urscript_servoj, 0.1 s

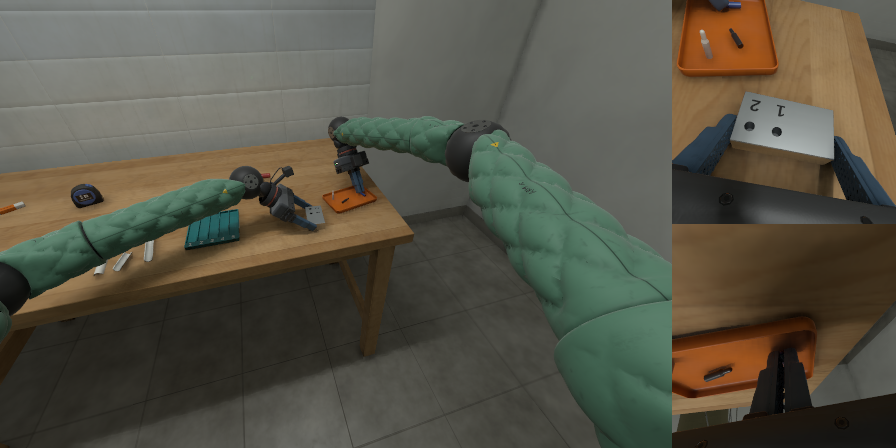R joints 92 15 -111 46 -73 111 2, 951 -192 20, -51 -26 -82, 45 -89 0, 4. L joints 70 38 -77 98 -77 50 -39, 814 -11 21, 5 -77 -64, -100 -7 0, 90. Torso joints 551. Camera 151 -9 522, 77 -10 -63, -12 -99 0
servoj([1.6028, 0.2552, -1.9298, 0.7992, -1.2777, 1.9457, 0.0431]) # right
rq_move(246) # right
servoj([1.2147, 0.6652, -1.3393, 1.7035, -1.3473, 0.8667, -0.6860]) # left
rq_move(47) # left
set_torso([0.551])

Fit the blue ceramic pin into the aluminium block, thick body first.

servoj([1.6570, 0.2777, -1.9741, 0.8692, -1.2243, 1.9034, 0.0748]) # right
rq_move(254) # right
servoj([1.2189, 0.6661, -1.3443, 1.7045, -1.3444, 0.8642, -0.6852]) # left
rq_move(70) # left
set_torso([0.549])
